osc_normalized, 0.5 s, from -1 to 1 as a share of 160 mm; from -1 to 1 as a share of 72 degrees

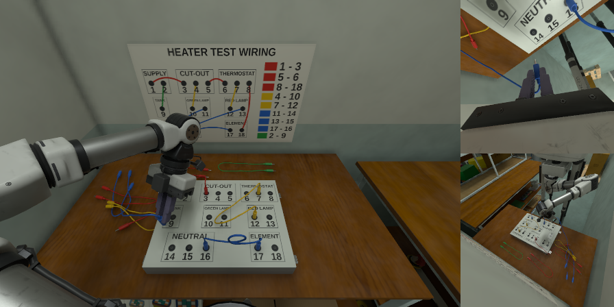R 526 168 192, -48 26 -84, -48 -88 0, 12. Base. Head 0 39. Camera 255 0 613, 78 0 -63, 0 -100 0

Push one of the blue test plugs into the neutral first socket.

[-0.042, -0.029, -0.481, 0.049, 0.091, -0.016, 1.00, 0.000, 0.000, 0.000, 0.000, 0.000]
